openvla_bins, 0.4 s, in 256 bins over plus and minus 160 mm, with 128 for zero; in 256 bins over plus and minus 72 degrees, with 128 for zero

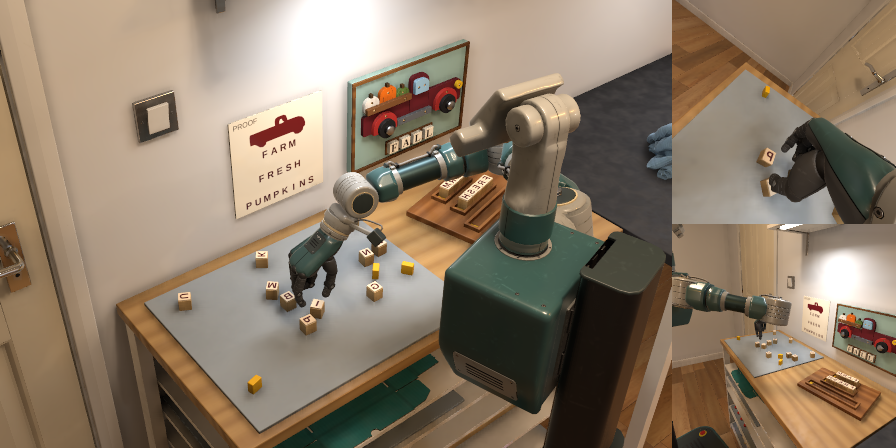R -43 142 1705, 0 79 61, -85 32 -42, 22, tips 15 21 124, 15 73 125, 6 43 74, -10 40 66, -21 39 59. Base. Camera 1220, 0 -80 -60

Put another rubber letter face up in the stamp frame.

118 144 126 128 125 125 60 128 128 128 128 128 128 128 128 128 128 128 128 128 128 128 128 128 128
